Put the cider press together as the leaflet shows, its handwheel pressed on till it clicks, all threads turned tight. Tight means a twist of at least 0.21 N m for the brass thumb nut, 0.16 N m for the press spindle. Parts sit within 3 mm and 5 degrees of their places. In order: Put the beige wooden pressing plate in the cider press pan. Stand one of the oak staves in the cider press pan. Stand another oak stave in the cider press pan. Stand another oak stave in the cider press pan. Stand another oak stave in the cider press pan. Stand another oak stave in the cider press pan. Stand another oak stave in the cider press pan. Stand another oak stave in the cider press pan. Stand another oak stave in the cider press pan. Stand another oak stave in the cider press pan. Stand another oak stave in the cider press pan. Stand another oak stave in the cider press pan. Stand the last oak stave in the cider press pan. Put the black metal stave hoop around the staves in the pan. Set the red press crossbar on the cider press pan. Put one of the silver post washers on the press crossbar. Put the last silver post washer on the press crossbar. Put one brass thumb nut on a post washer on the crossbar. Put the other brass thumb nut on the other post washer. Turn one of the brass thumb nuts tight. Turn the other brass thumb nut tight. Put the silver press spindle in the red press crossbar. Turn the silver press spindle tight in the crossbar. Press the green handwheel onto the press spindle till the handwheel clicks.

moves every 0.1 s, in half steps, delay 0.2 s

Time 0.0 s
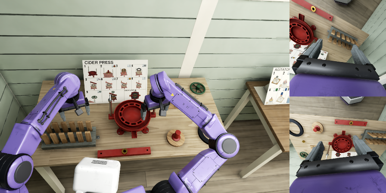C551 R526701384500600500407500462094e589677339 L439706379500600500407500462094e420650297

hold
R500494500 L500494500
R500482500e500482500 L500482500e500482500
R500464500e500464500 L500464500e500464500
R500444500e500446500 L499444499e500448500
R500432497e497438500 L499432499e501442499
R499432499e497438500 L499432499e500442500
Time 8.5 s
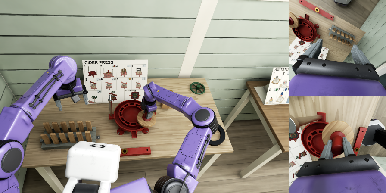C551 R522755421500600499537499407034e572669358 L439686379500600500407500462094e420630297

R412534567
R438562548
R466570528
R487554512
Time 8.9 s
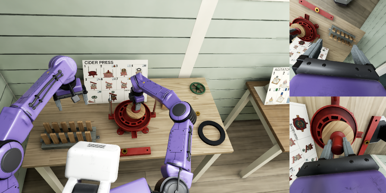C551 R506755433500600499537499407034e552672366 L438686379500600500407500462094e420630297

hold
R503510500
hold
hold
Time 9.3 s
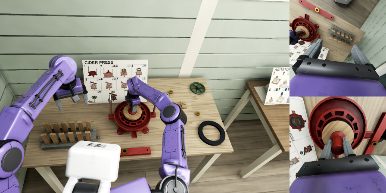C551 R503764435500600500537500407034e544680368 L439686380500600500407500462094e420630297

hold
hold
hold
R501494499
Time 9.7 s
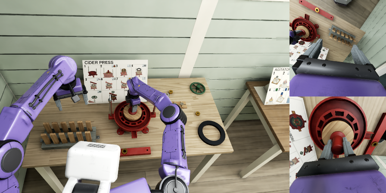C551 R503764435500600500537500407034e544680368 L439686380500600500407500462094e420630297

R503494497
hold
hold
hold
hold
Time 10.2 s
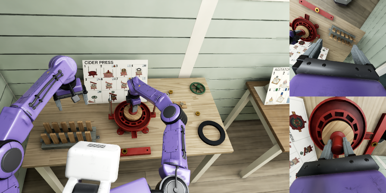C551 R503764435500600500537500407034e544680368 L439686380500600500407500462094e420630297

R499502499
R497508500
R497520500
R499530501
R500536500
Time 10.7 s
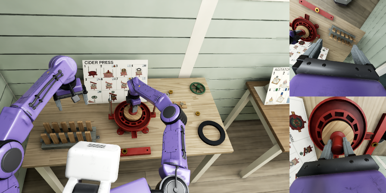C551 R503765435500600500537500407034e544680368 L439686379500600500407500462094e420630297

R501534499
R500524497
hold
hold
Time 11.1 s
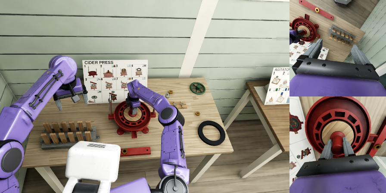C551 R503771436500600500537500407034e542684368 L439686380500600500407500462094e420630297

hold
hold
R500498500500500500512
hold
hold
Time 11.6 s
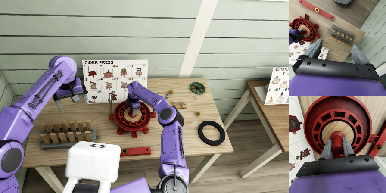C551 R503772435500600500537500407034e542685368 L439686379500600500407500462094e420630297

hold
R500498500
R500478500
R500452497
